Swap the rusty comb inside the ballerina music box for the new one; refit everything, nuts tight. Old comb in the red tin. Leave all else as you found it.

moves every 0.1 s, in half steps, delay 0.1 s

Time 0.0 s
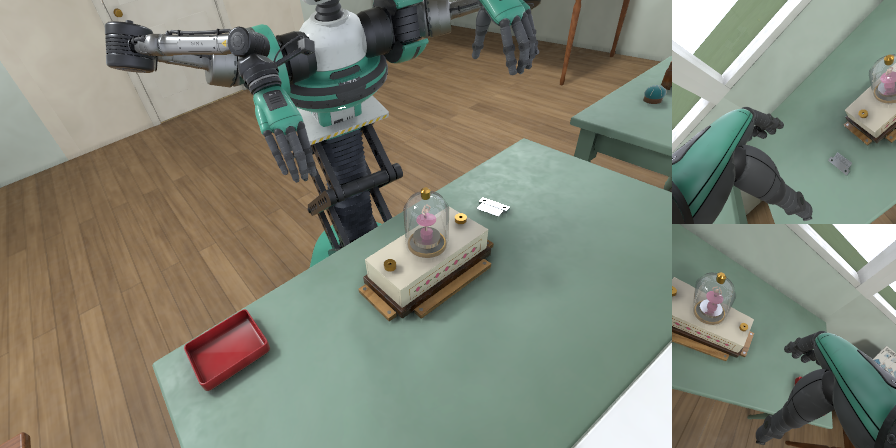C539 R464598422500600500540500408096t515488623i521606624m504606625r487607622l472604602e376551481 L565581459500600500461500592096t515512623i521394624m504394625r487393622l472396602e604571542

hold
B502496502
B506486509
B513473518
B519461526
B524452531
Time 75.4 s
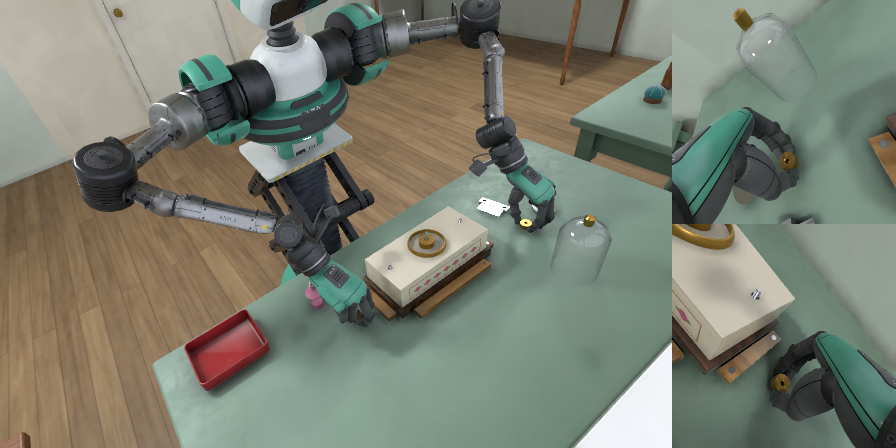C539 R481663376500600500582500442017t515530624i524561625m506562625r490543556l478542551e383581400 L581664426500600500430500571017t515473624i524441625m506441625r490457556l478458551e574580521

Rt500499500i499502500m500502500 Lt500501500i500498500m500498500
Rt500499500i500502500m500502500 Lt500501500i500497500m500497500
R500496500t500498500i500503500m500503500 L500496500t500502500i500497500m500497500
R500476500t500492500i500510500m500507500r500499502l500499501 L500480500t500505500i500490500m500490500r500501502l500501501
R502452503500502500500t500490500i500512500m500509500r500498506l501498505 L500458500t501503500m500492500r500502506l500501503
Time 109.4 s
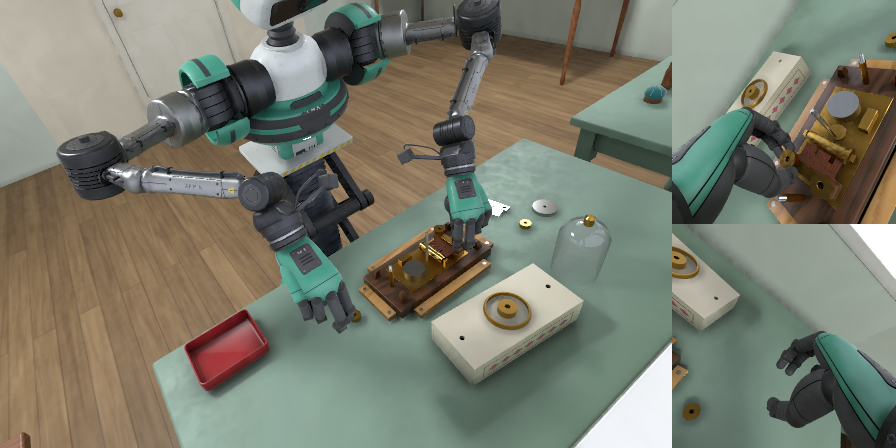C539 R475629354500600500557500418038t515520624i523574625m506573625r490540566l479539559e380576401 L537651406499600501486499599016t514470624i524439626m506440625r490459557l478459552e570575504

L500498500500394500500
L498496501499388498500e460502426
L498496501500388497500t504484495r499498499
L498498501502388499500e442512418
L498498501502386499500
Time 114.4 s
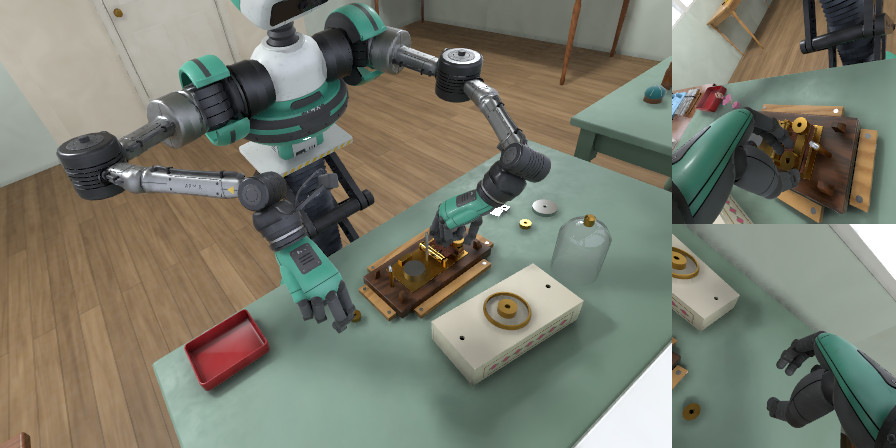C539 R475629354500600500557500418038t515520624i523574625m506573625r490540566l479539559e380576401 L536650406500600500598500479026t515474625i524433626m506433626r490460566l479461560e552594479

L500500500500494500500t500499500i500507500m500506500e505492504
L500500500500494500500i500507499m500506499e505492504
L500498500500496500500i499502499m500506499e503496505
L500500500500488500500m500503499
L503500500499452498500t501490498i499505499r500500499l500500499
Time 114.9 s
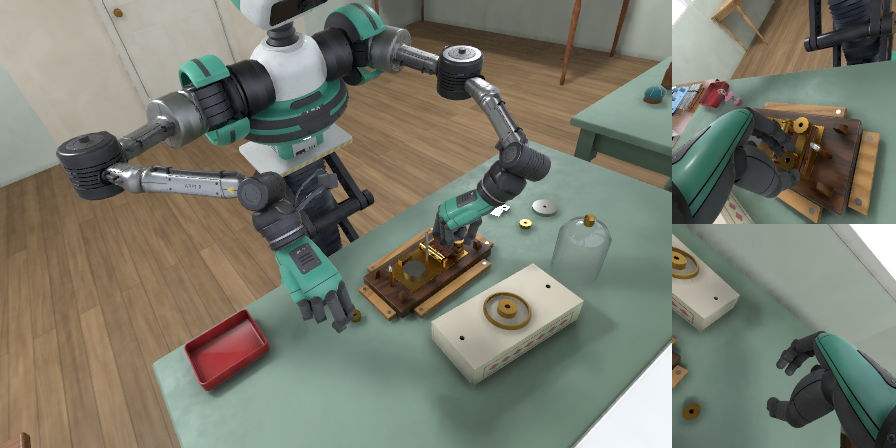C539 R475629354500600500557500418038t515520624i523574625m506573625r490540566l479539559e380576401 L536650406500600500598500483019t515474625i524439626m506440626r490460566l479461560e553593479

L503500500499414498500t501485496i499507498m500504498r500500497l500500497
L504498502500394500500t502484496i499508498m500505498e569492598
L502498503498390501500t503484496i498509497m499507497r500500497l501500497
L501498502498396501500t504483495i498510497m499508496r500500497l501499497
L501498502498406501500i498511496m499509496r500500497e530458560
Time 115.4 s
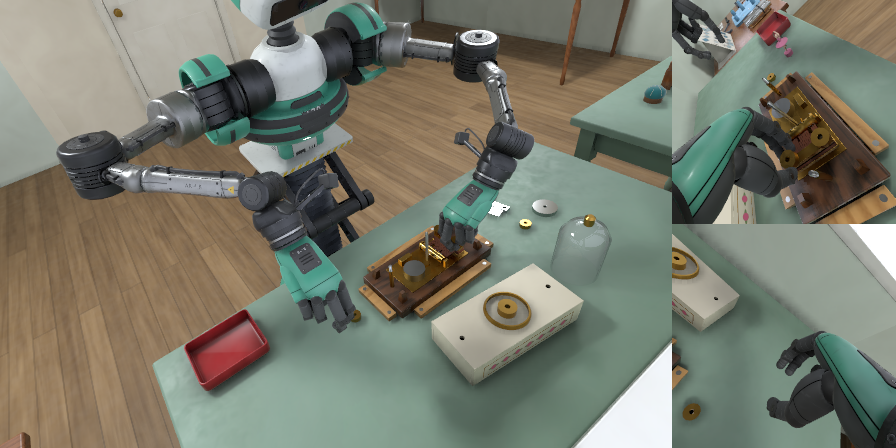C539 R475629354500600500557500418038t515520624i523574625m506573625r490540566l479539559e380576401 L537650406501600501581499559016t514471624i524439626m506440625r490460563l479461556e566591497

L501498502500414500500t504483495r500500497l500500498
L500498503500422500500r500500497l500500498
L500498503498426501500e503446510
L500498503500426500500r500499498l500499498
L500498503500424500500
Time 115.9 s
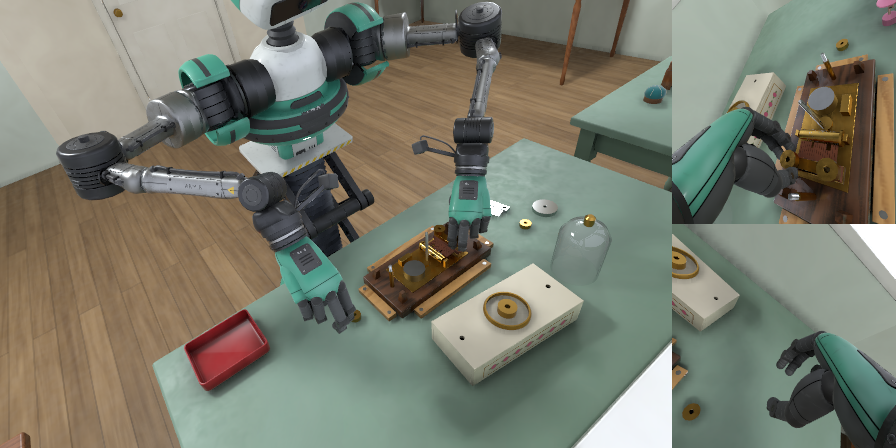C539 R475629354500600500557500418038t515520624i523574625m506573625r490540566l479539559e380576401 L537651406499600501521499598015t514470624i524439626m506440625r490460558l479460553e571580506

L498498501499422498500
L498498501499412498500r499499499l500499499e486496466
L498498501500400500500
L498498501500390500500e466502431
L498498501500388497500r500498499
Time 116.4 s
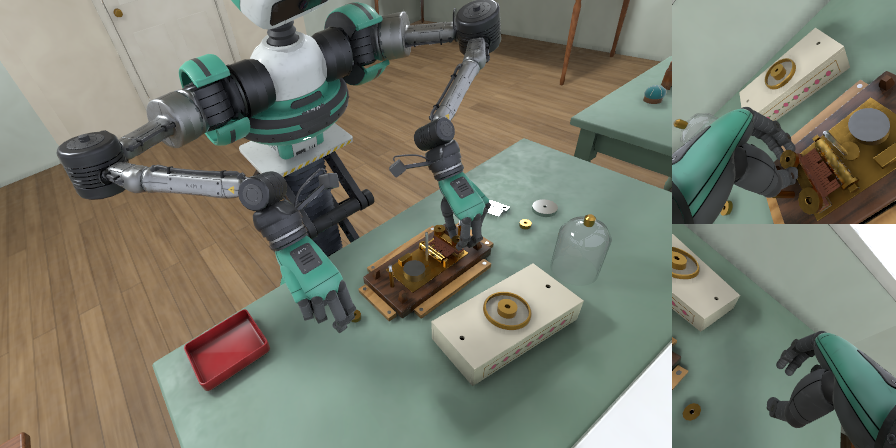C539 R476629354500600500557500418038t515520624i523574625m506573625r490540566l479539559e380576401 L538651406498600500446499584015t514471624i524439626m506441625r490459557l478458551e568577500

L498498501500388497500e447510418
L498498501502388499500
L498498501502386499500e437522425
L498498501502386499500
L497496500502388499500
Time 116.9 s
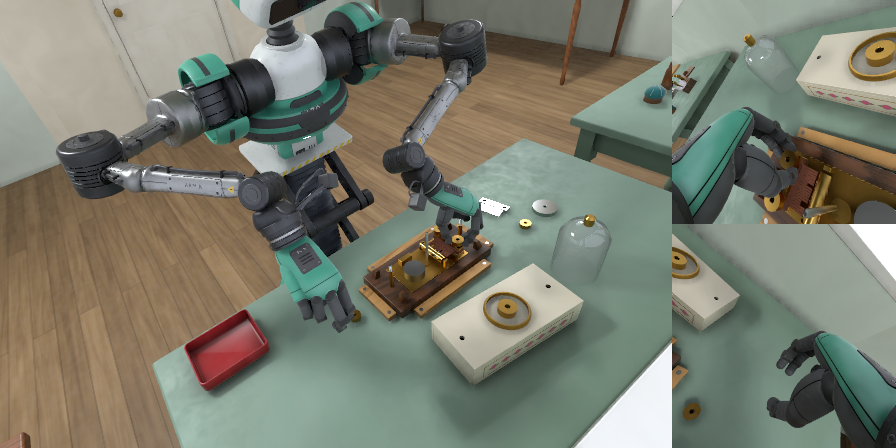C539 R475629354500600500557500418038t515520624i523574625m506573625r490540566l479539559e380576401 L537651407499600499400499499015t514471624i524440625m506441625r490457556l478458551e555581481

L497498500502388499500e432530445
L498498501502410499500
L498496501502454499500
hold
L500498500500498500500t504485496i498510497m500506497
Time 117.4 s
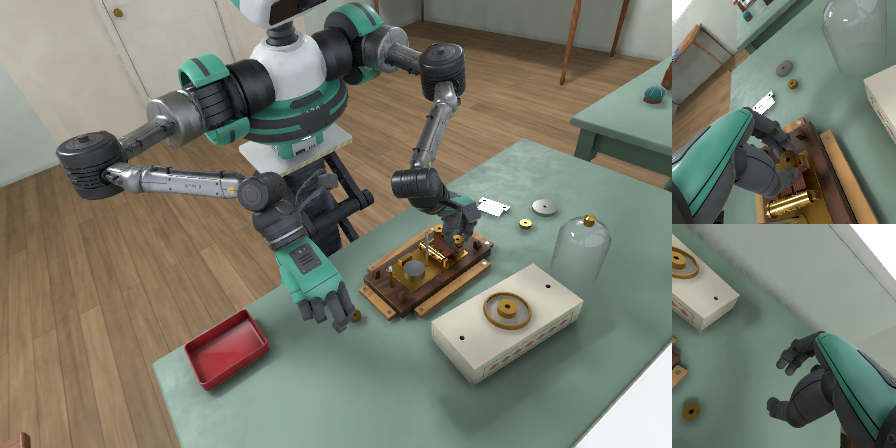C539 R475629354500600500557500418038t515520624i523574625m506573625r490540566l479539559e380576401 L537650407500600500424500435015t514471624i524440625m506441625r490457556l478458551e542587470

Lt504488497i498508498m500505498e498492497
hold
hold
hold
L500498500500502500500t502494499i499505499m500503499
L500500500500504500500t500499500i501500500m500501500
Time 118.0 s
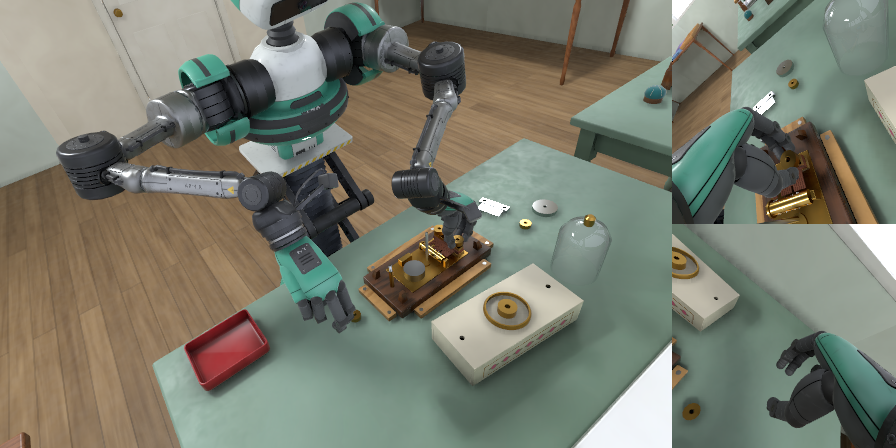C539 R475629354500600500557500418038t515520624i523574625m506573625r490540566l479539559e380576401 L537650407500600500424500435016t515471625i524439626m506441625r490457556l478458551e542586469

L500500500500506500500t500501500i500499500m500499500
L500500500500512500500t500501500i500498500m500498500
L502500499500532500500t500502500i499498500m500497500
L502500499500556500500t500503500i500497500m500497500
L500498500500580500500i500495499m500494499r500502503l500502502
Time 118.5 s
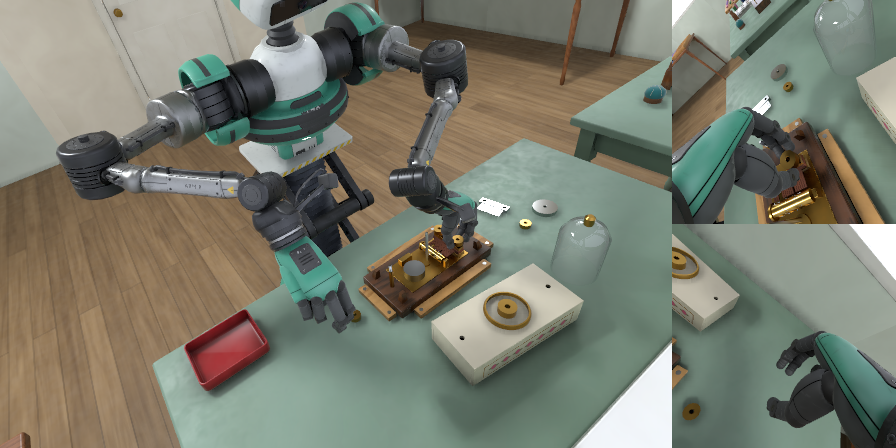C539 R475629354500600500557500418038t515520624i523574625m506573625r490540566l479539559e380576401 L537650406500600500417500444021t515473625i524437626m506438626r490457556l478458551e543585471

L501498502500596500500t500500499r500503504l501502503e554466545
L501498502500604500500m500497500r500500505l501502505
L500500500500604500500t500499500r500501503l500500504e557468563
L499500498501604502500r500500502l500500502
L500498500500604500500i500501500r500500502l500500502
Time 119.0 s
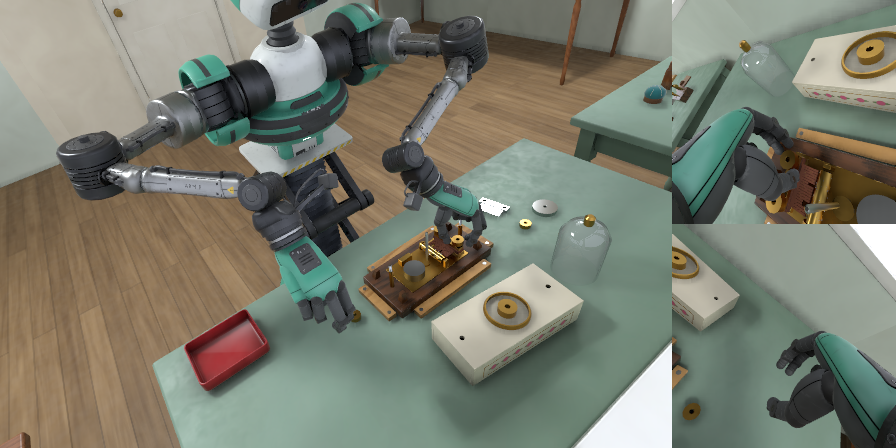C539 R475629354500600500557500418038t515520624i523574625m506573625r490540566l479539559e380576401 L537650406500600500401500516027t515474624i524432625m506433625r490459561l479461555e557578483

L500500500498604501500r500500502e549486576
L500500500498604501500r500500502l500500502
L500500500501604502500r500500502
L500500500501600502500r500500502l501500501e522496548
L500498497498590501500l501500501e511486529
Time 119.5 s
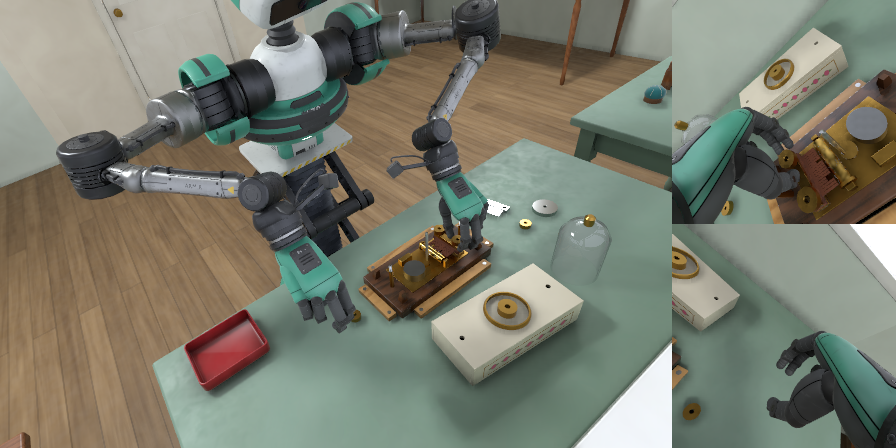C539 R475629354500600500557500418038t515520624i523574625m506573625r490540566l479539559e380576401 L537651406500600501464499593027t515474625i524433625m506433625r490459564l478461559e568575501

L502498496498576501500
L502498496498570501500
L502498499500568503500
L502498499500570503500e504558499
L500500500500574500500e499580491
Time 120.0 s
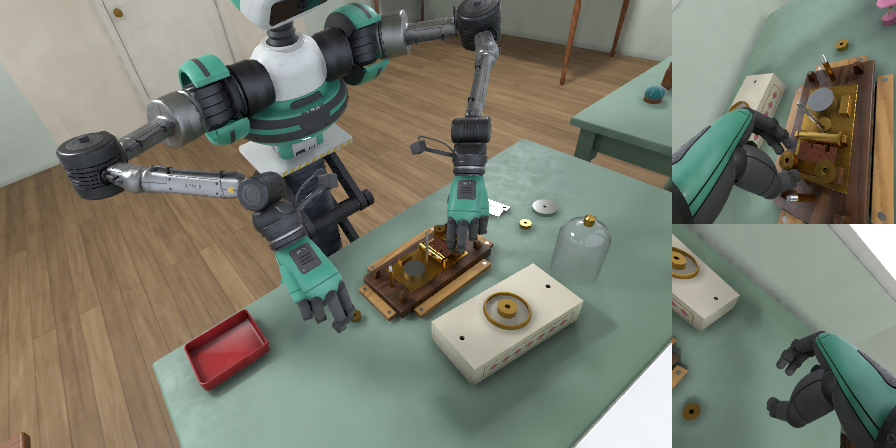C539 R475629354500600500557500418038t515520624i523574625m506573625r490540566l479539559e380576401 L537650406500600501533499594027t515475625i524433625m506433625r490459565l479461559e570577505

L501502502500584500500
L500500500500596500500
L497500500500604500500
L496500501500606500500
L498500501500606500500
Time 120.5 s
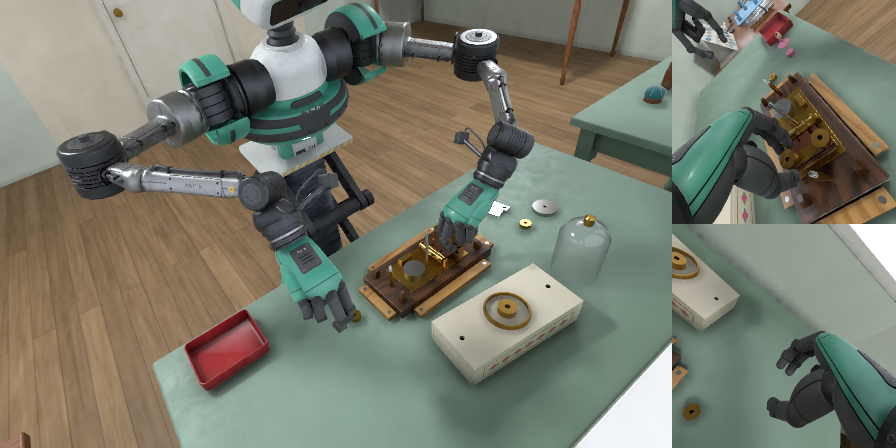C539 R475629354500600500557500418038t515520624i523574625m506573625r490540566l479539559e380576401 L537650406500600501585499552026t515474625i524433625m506433625r490459565l479461559e565592495

L498498501500600500500
L498498501500564500500
hold
L501500502500504497500
Lt500499500
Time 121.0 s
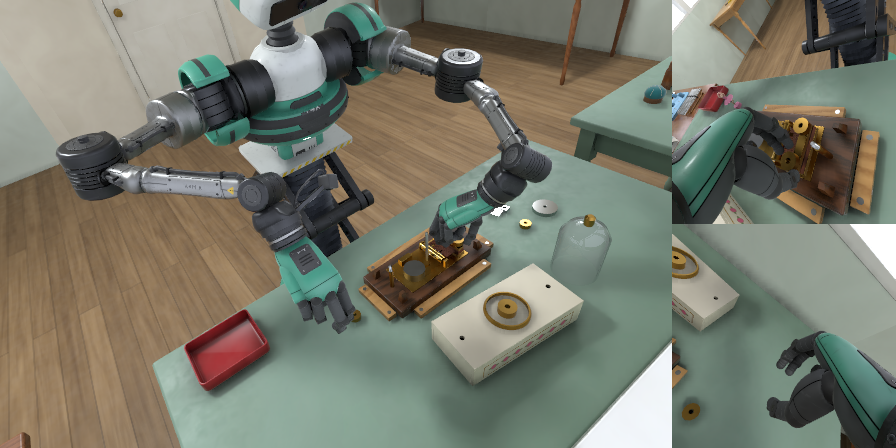C539 R475629354500600500557500418038t515520624i523574625m506573625r490540566l479539559e380576401 L536650406499600500598501479027t515475625i524433625m506433625r490459565l479461559e552594479

Lt500496500i500503500m500503500
L500500500499498498500t500493500i500505500m500505500
L500500500499496498500t500498500i500505500m500505500
Li500505500m500505500
L498500501500496500500i500505500m500505500
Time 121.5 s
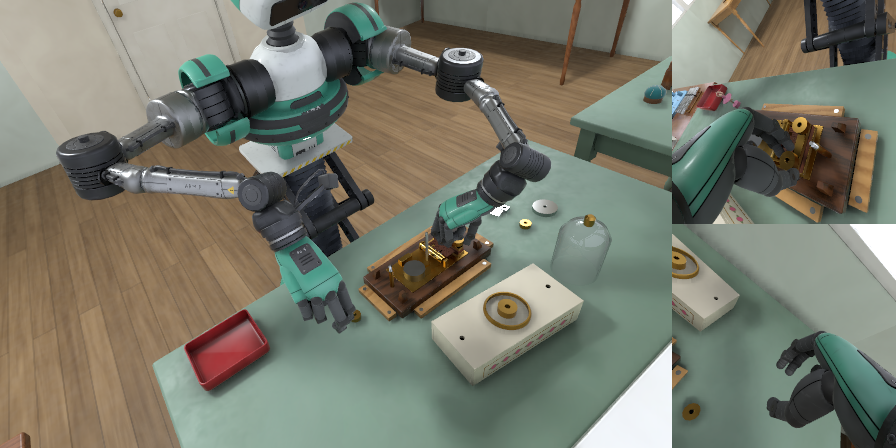C539 R475629354500600500557500418038t515520624i523574625m506573625r490540566l479539559e380576401 L537650406500600500598500480020t515473625i524437625m506437625r490459565l479461559e553593479

L500500500500494500500i500501500m500505500
L500500500500488500500t501496499i500501499m500501499e511494509
L502500499502452499500t501489497i499504498m500502498l500500499
L503500500502414499500t502483496i498507498m500505497r500500497l500500497
L503498500500392500500t502484496e570492600
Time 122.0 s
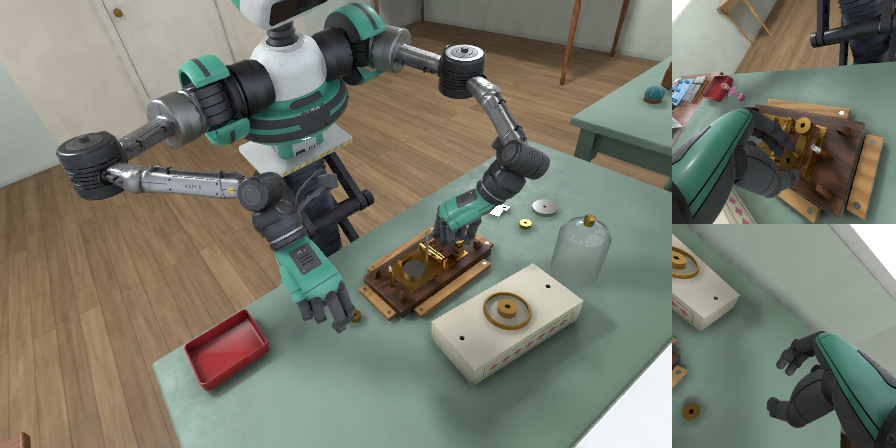C539 R475629354500600500557500418038t515520624i523574625m506573625r490540566l479539559e380576401 L536651406501600501600499496018t514473625i524439625m506440625r490459565l479461559e556593483

L501498502497388500500t503484496i498509498m500507498r500500497l501500497
L501498502497396500500t503483495i499510497m500508497r500500497l501499498
L501498502498406501500i499511496m499509496l501499498e530456560
L501498502498414501500t504483495r500500497l500500498
L500498503498420501500t504482495l500500498
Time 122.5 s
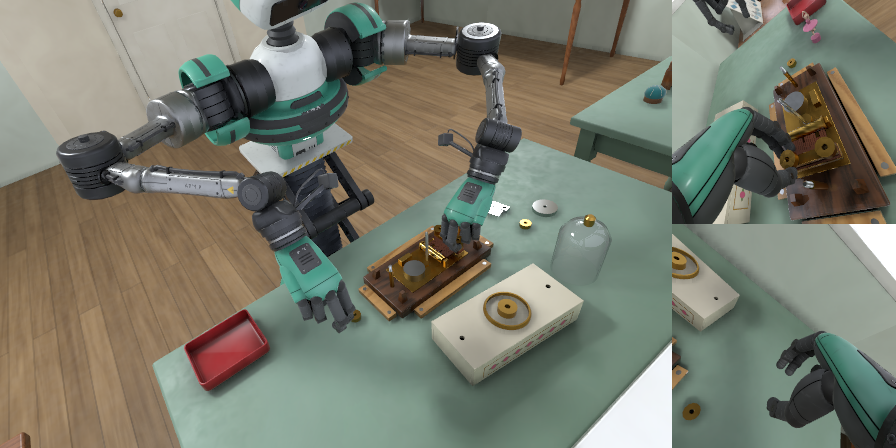C539 R475629354500600500557500418038t515520624i523574625m506573625r490540566l479539559e380576401 L537650406501600501564499577015t513471624i524440626m506440625r490459561l479460555e569588503

L498498501498424501500r500499497l500500498e503450510
L500498503500426500500
L500498503502424499500t505482495l500499498
L500498503499420498500t505483495r499499498e492486481
L500498503499412498500
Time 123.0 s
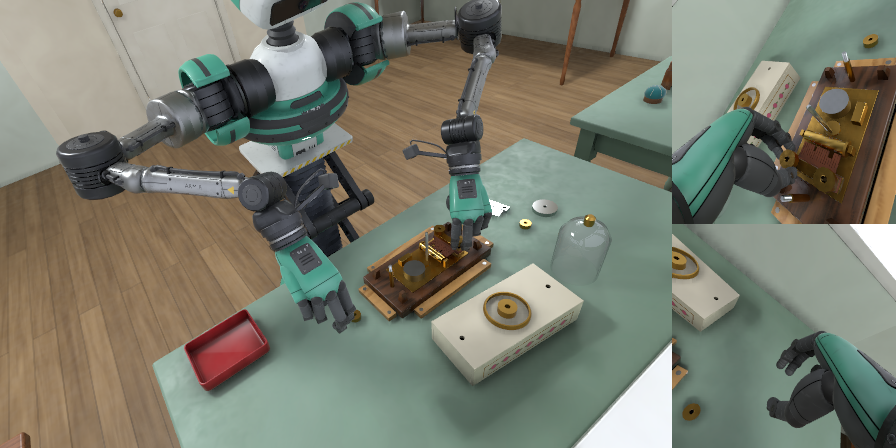C539 R475629354500600500557500418038t515520624i523574625m506573625r490540566l479539559e380576401 L537651406499600501500499600015t513470624i525439625m506440625r490459557l479460552e570577505

L498498501499400498500
L498498501502390499500e465504429
L498498501502386499500
L498496501500386497500e447508418
L498496501500388497500
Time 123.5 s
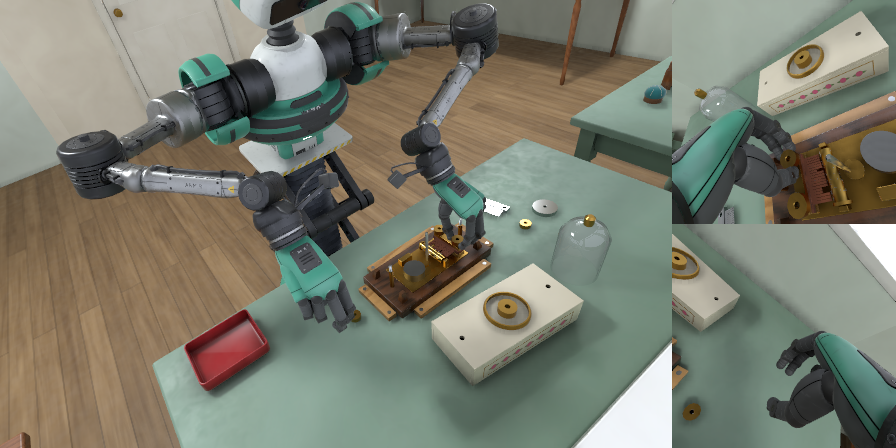C539 R476629354500600500557500418038t515520624i523574625m506573625r490540566l479539559e380576401 L538650407498600500422498563015t516470625i525439625m506441625r490458556l478459551e564578492

L500496500502388499500
L498494501502388499500e435526433
L497494500502386499500t502482494i497511496m500506497r500499500l500499500
L497494500502388499500e432520445
L498498501502416499500e448506461
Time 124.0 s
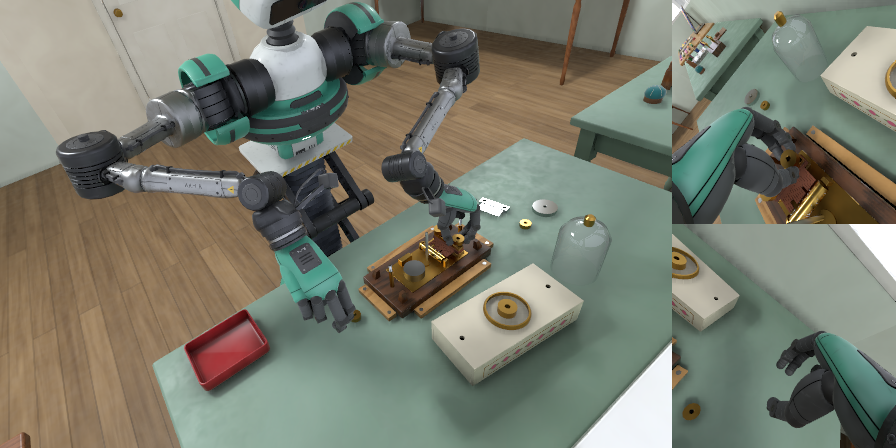C539 R475629354500600500557500418038t515520624i523574625m506573625r490540566l479539559e380576401 L537649406499600499405499468015t516471625i525439625m506442625r490458556l478459551e548584474

L498496501502460499500
hold
L501498502500500500500t501482495m500506498
hold
L500500500
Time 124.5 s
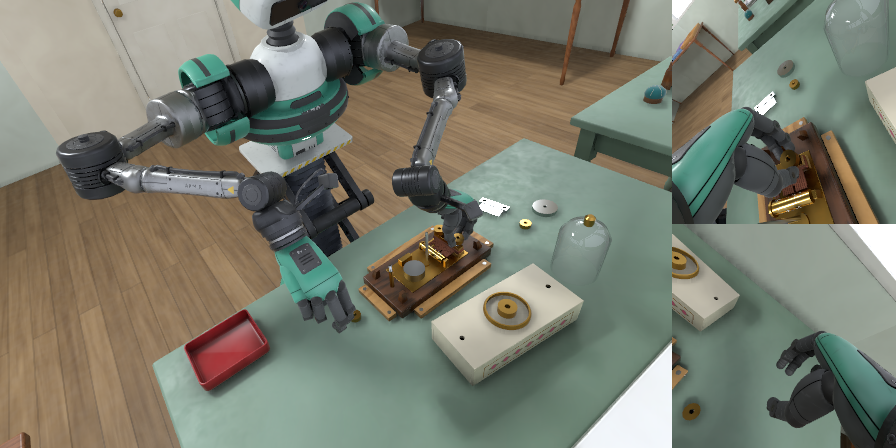C539 R475629354500600500557500418038t515520624i523574625m506573625r490540566l479539559e380576401 L537649407499600500424499434015t516471624i524439625m506442624r490457556l478458551e542585469

L500496500
L500484500
L500470500e501474502
L498462501
L498460501
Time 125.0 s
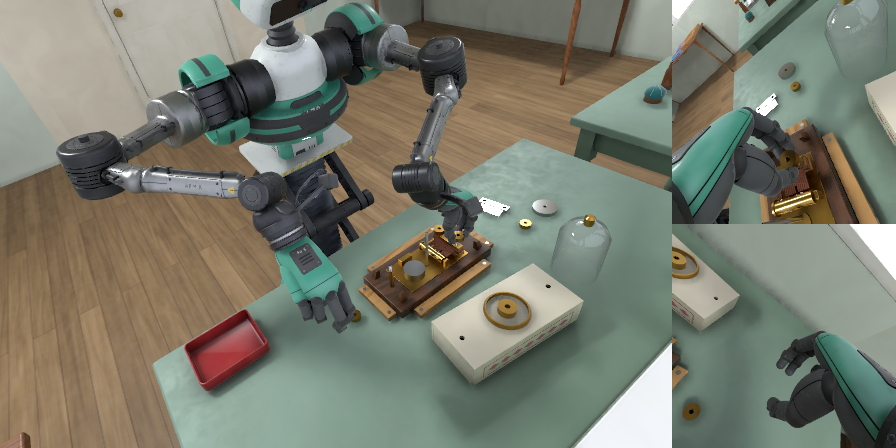C539 R475629354500600500557500418038t515520624i523574625m506573625r490540566l479539559e380576401 L537646407500600500424499435015t515471625i524439625m506441625r490457556l478458551e542583469

L500468500
L502476499500510500500t501483494
L501488502500550500500
L501494502500590500500e549466541
L501498502500610500500
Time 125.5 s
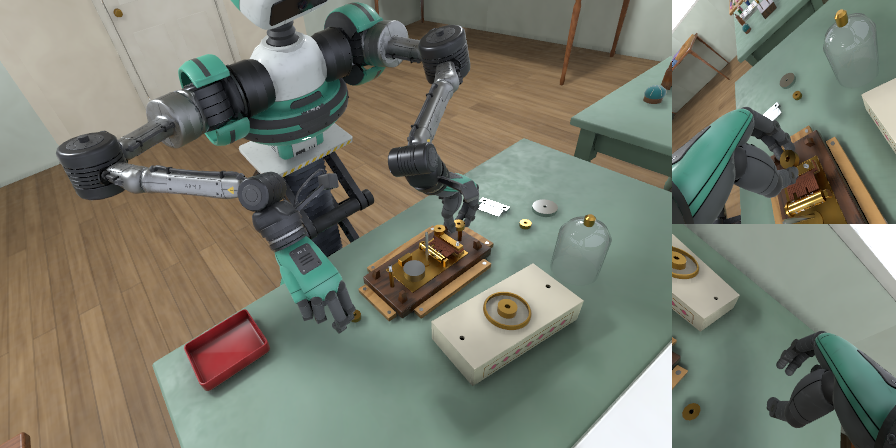C539 R475629354500600500557500418038t515520624i523574625m506573625r490540566l479539559e380576401 L537639406500600500416499446015t515471624i524439625m506441625r490457556l478458551e544578471

L500498500500614500500
L498500501498614501500e562474571
L504500502498606501500
L521508505500574500500
L541516506500544500500
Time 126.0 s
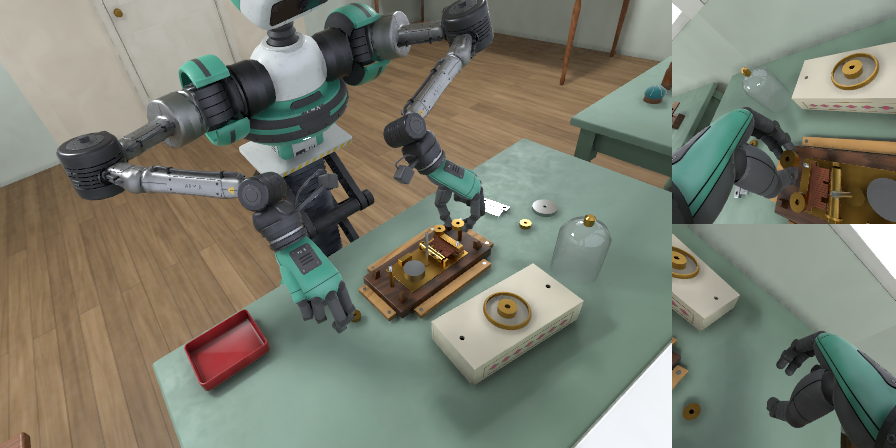C539 R475630354500600500557500418038t515520624i523574625m506573625r490540566l479539559e380576401 L537640407499600500409499542015t514471624i524439625m506441625r490457556l478458551e560571488

L561528506500532500500e533510553
L575534509500534500500e532514556
L581536511498536501500e531516561
L582540513498536501500e528520561
L581536511498536501500
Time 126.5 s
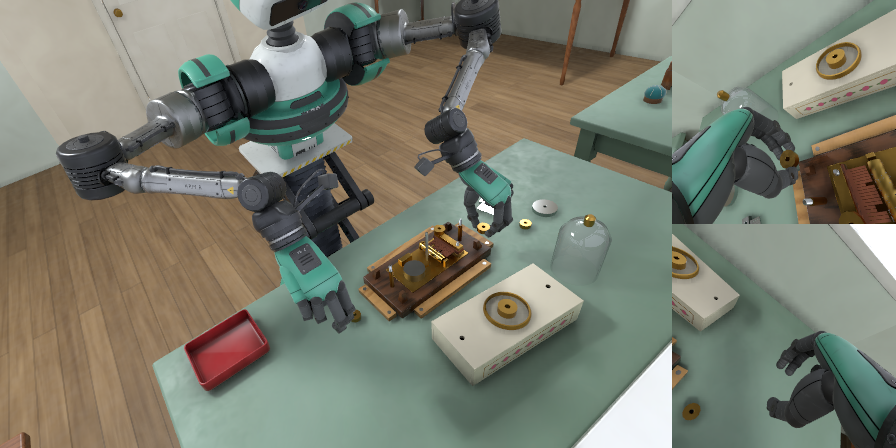C539 R475630354500600500557500418038t515520624i523574625m506573625r490540566l479539559e380576401 L553647409499600501430499571015t514471624i524439625m506441625r490457556l478458551e568574502

L577542512500536500500
L567540509499534498500
L552544507499530498500
L530538504500518500500
L511532502
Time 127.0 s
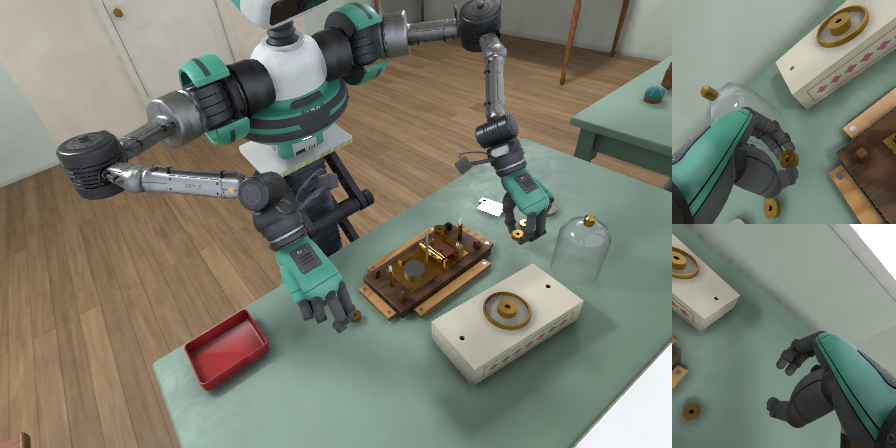C539 R475629354500600500557500418038t515520624i523574625m506573625r490540566l479539559e380576401 L571658411500600501455499589015t514471624i524439625m506441625r490457556l478458551e572579512

L500516500
Lt501483496m500507497
hold
hold
L500500500
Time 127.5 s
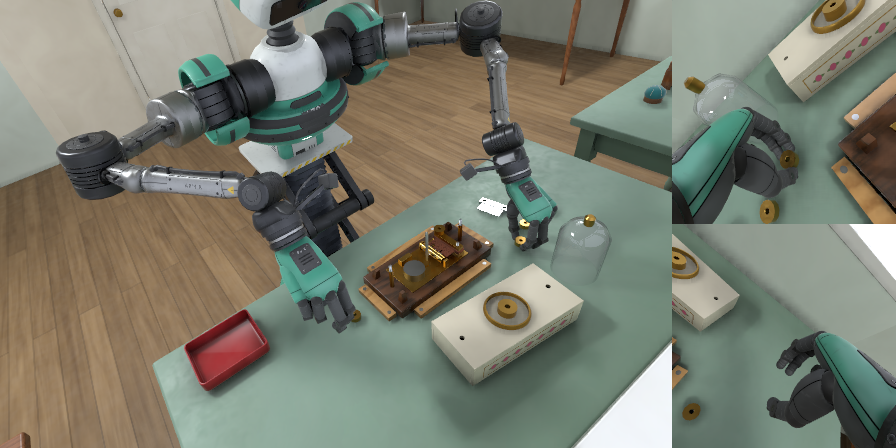C539 R475629354500600500557500418038t515520624i523574625m506573625r490540566l479539559e380576401 L573662411499600501458499591015t514471625i524439625m506441625r490457556l478458551e572581512

L500504500
L500506500
L500508500
L500508500e499498496
L498508501e499498496
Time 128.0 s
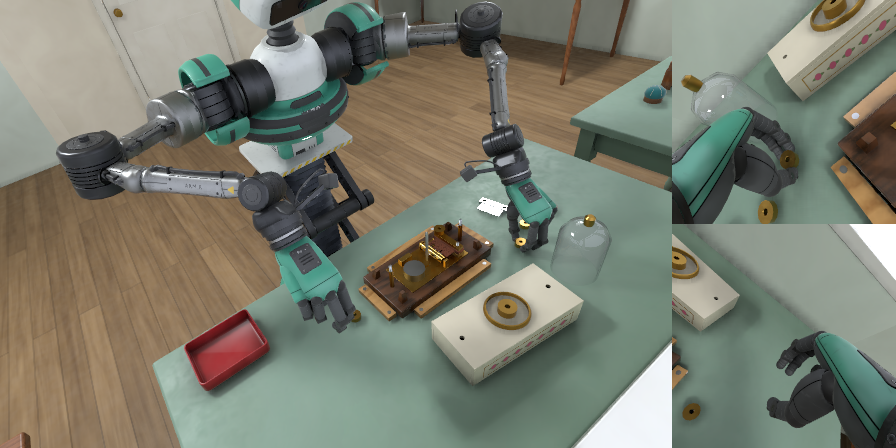C539 R475629354500600500557500418038t515520624i523574625m506573625r490540566l479539559e380576401 L573663411499600501458499591015t514471625i524439625m506441625r490457556l478458551e572582512

L500500500e500502500
hold
hold
hold
hold
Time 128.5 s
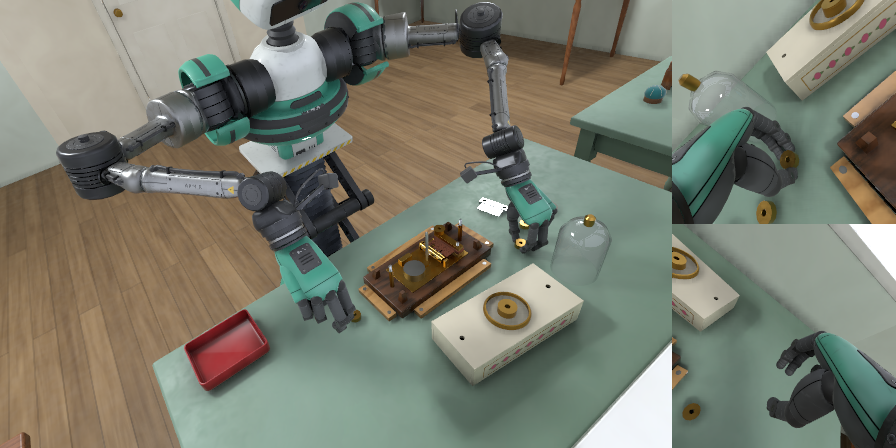C539 R475629354500600500557500418038t515520624i523574625m506573625r490540566l479539559e380576401 L573664411499600501458499591015t514471625i524440625m506441625r490457556l478458551e572582511

hold
L500500503t502485495i499509497m500506497
Lt501494499i499504499m500502499
Lt500501500i500499500m500499500
Lt500501500m500499500
Lt500501500i500498500m500498500
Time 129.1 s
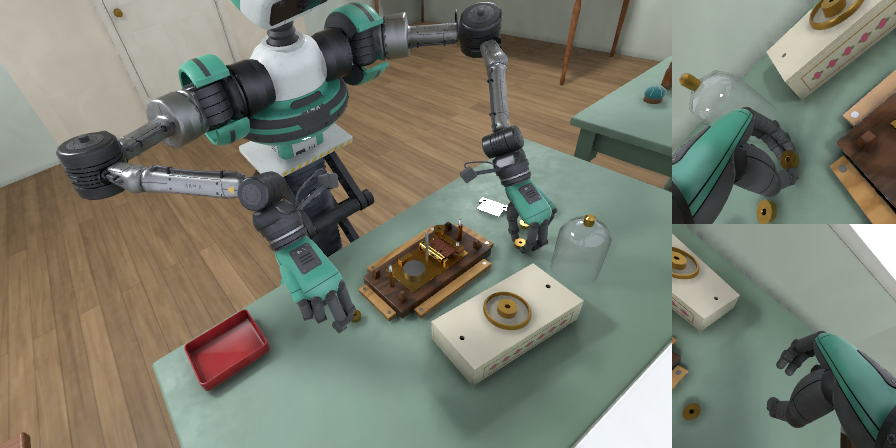C539 R475629354500600500557500418038t515520624i523574625m506573625r490540566l479539559e380576401 L573664411499600501458499591018t513472625i524438626m506440625r490457556l478458551e572582512

L500496500t500502500i500498500m500498500
L500478500t500504500i500496500m500495500
L497454500499504498500t501506500i500493500m500492500r500502504l500500503
L482436503499516498500t501503500r500501504l501502505
L462432505500528500500i500497500r500502507l501503506
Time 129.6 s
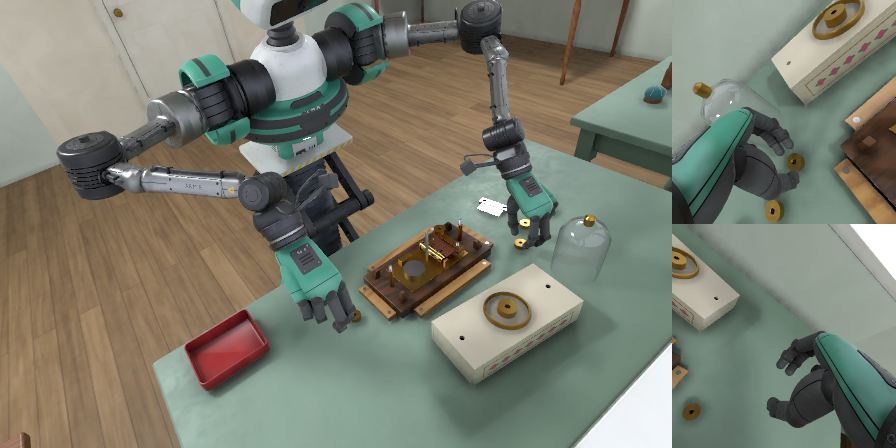C539 R475629354500600500557500418038t515520624i523574625m506573625r490540566l479539559e380576401 L572658411500600500460500592029t514477625i524432625m506433625r490458558l478458553e573580513

L440438508501536502500t501499500
L424450510501538502500r500501505l500500502e500474514
L415462511500538500500r500500502l500500502e500480510
L412470511500538500500r500500502e499482506
L410474512501538502500
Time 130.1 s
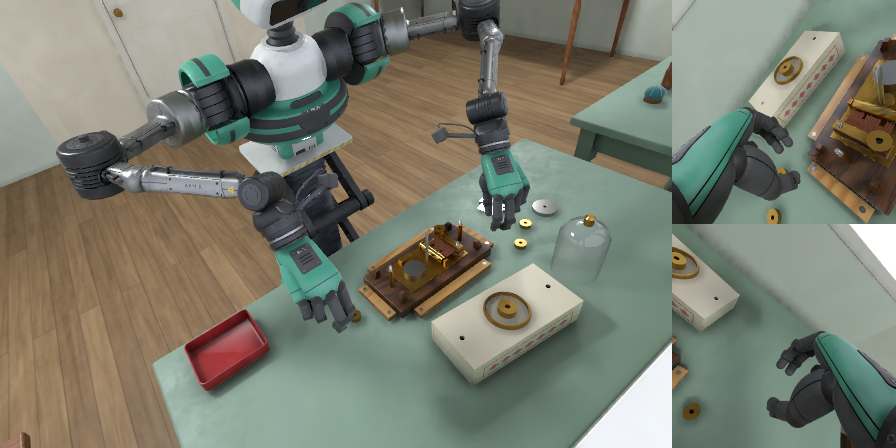C539 R475629354500600500557500418038t515520624i523574625m506573625r490540566l479539559e380576401 L554644414501600500491500600031t515477625i524430625m506431625r490460565l478461559e573574517

L409478513501536502500
L415482511498534501500
L425488509498530501500
L444496508501524502500
L462504505501516502500
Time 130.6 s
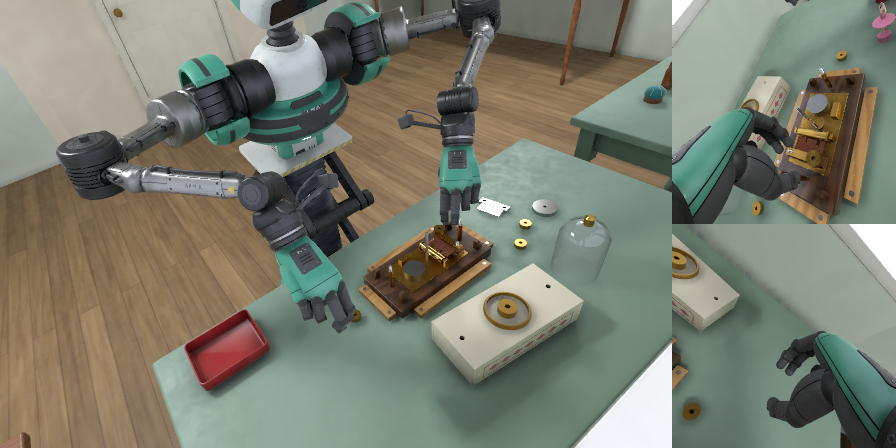C539 R475629354500600500557500418038t515520624i523574625m506573625r490540566l479539559e380576401 L533640416500600500521500598031t515477625i524430625m506431625r490460566l478461559e573572516

L482506503500508500500
hold
hold
hold
L500500500501524502500
L500500500501548502500
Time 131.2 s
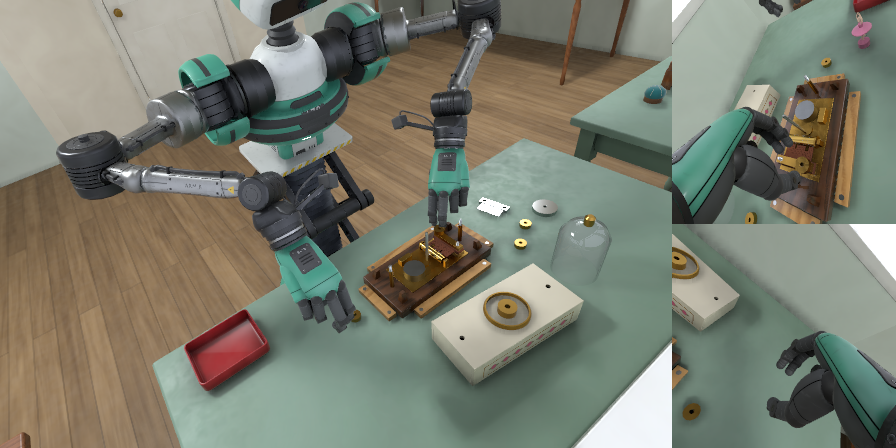C539 R475629354500600500557500418038t515520624i523574625m506573625r490540566l479539559e380576401 L530641417500600500526500596031t515477625i524430625m506431625r490460566l478461559e572573515

L500500500500560500500
L500502500500558500500
L500512500500538500500
L498526501e499512491
L498538501e499508496
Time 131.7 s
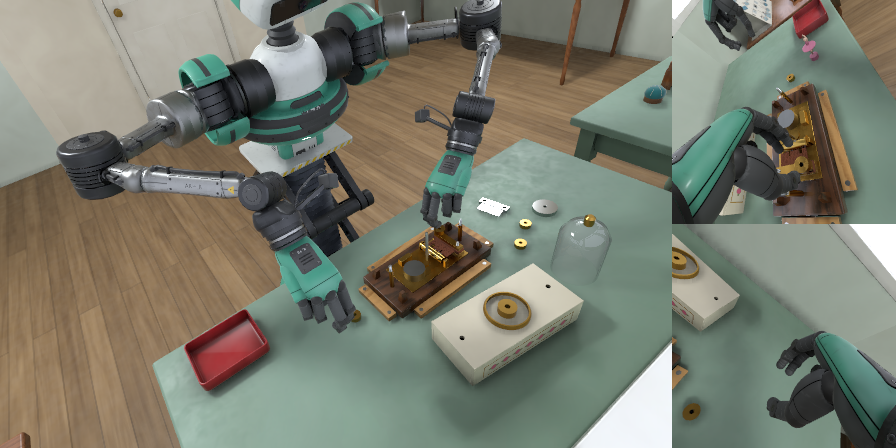C539 R475629354500600500557500418038t515520624i523574625m506573625r490540566l479539559e380576401 L530642417500600501564499577031t515477625i524430625m506431625r490460566l478461559e572579512

L500540500e499512496
L500534500e499514496
L500524500e499510496
L498514501e500504500
hold
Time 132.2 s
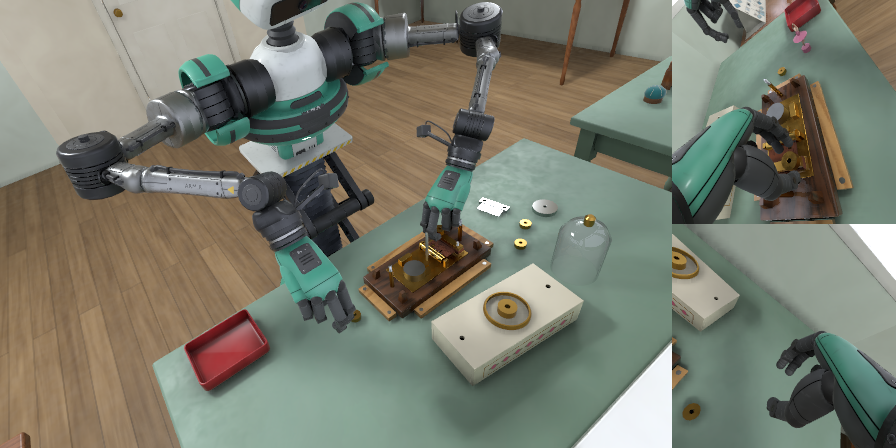C539 R475629354500600500557500418038t515520624i523574625m506573625r490540566l479539559e380576401 L530650417500600501565499576031t515477625i524430625m506431625r490460566l478461559e572582511

hold
hold
L500498500498498501500t500496500i500503500m500503500
L501496502498496501500t500493500i500505500m500505500
L501496502500496500500i500505500m500505500
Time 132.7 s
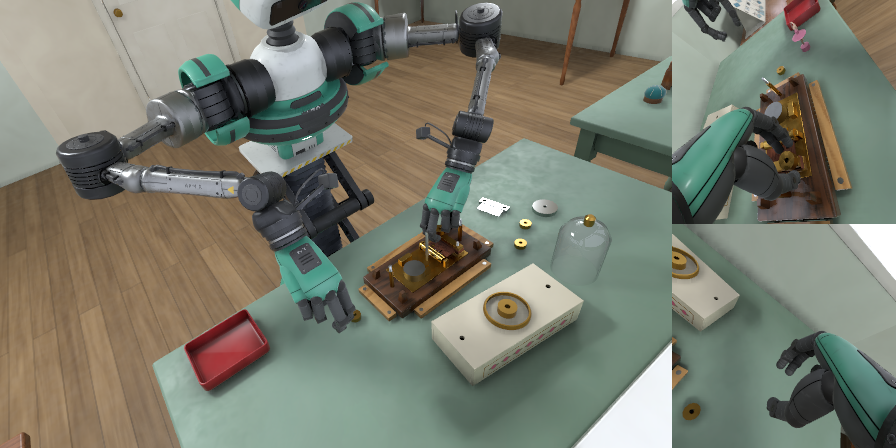C539 R475629354500600500557500418038t515520624i523574625m506573625r490540566l479539559e380576401 L529651417500600500564500577029t515476625i524431625m506431625r490460566l478461559e572582511

L501498502500496500500t500494500i500506500m500505500
L500500500500496500500t500500499i500506500m500505500
L500500500500492500500i500506500m500503500
L500500500500480500500t500494499i499502499m500502499
L501500502500464500500t501486497i499503498m500504498r500500498l501500499
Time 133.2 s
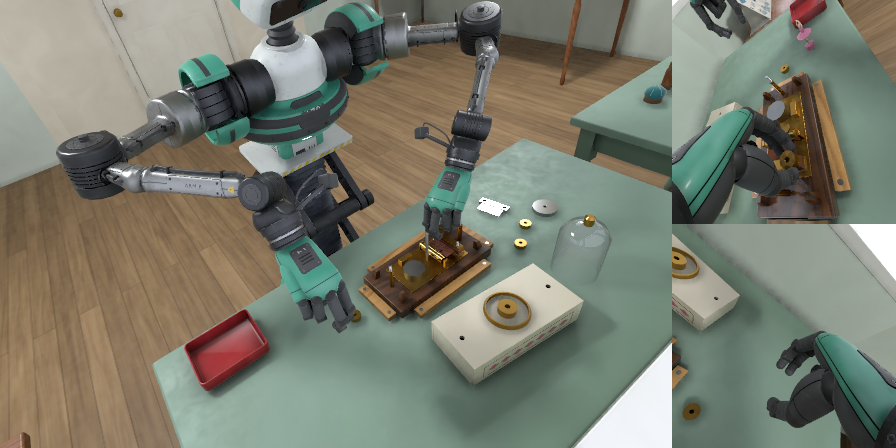C539 R475629354500600500557500418038t515520624i523574625m506573625r490540566l479539559e380576401 L529651417500600500560500580019t515472625i524439626m506437626r490460566l478461559e572581512

L501500502502446499500t502480495i498505498m500507497r500500497l501500497
L500500500502434499500t502485496m500506497e501490504
L500500500500428500500i499507498m500507497r500500497l501500497e503528508
L500500500500414500500t503485496i499508498r500500497e502552499
L503498500499398498500t503483495i498509497m500508497l500500498
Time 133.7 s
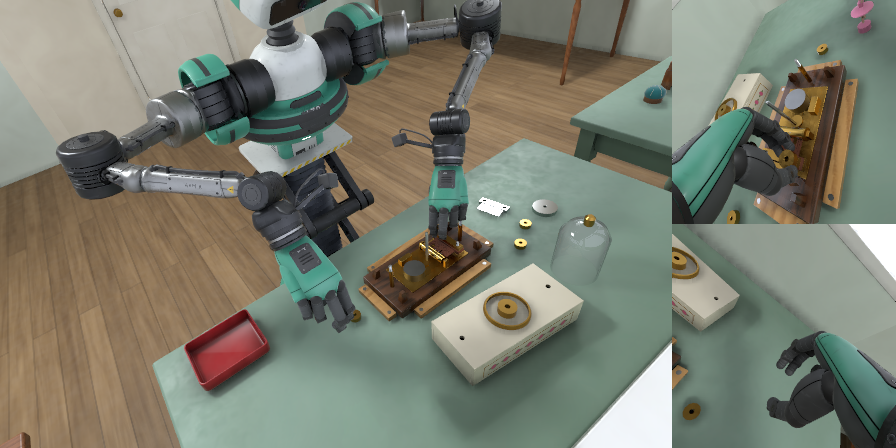C539 R475629354500600500557500418038t515520624i523574625m506573625r490540566l479539559e380576401 L530651417500600501517499599016t514469624i524438626m506437625r490460563l479461556e573580513

L503498500499390498500t503483494m500509496r500500497l500500498
L503500500499390498500l500500498
L503500500500392500500r500499497l500499498e467514418
L503498500500398500500e461502417
L501498502500434497500
